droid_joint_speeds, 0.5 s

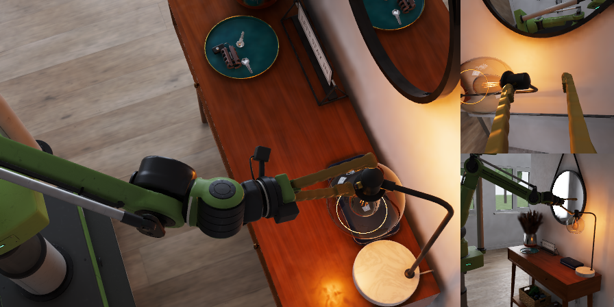R joints -57 19 115 64 36 21, 428 818 557, 1 97 -26, 0 26 97, 96. Torso joints 342. Camera 818 521 1697, -40 8 -91, 32 94 -6

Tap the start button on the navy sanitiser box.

[0.06, -0.11, 0.05, 0.04, 0.06, -0.05, 0.00, 0.000]
